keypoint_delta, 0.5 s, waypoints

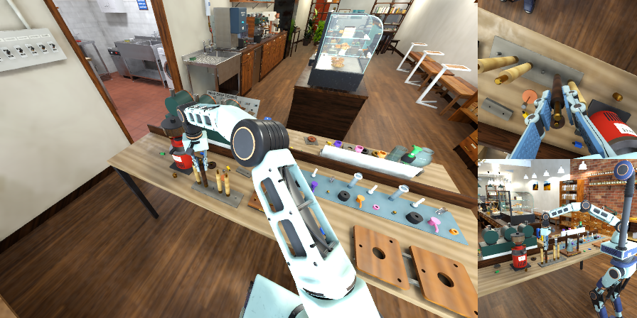R -178 555 523, 0 100 0, -98 0 -22, 21. Base. Head 25 44. Camera 724, 0 69 72, 100 0 0

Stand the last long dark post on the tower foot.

R500488500489500498511500502
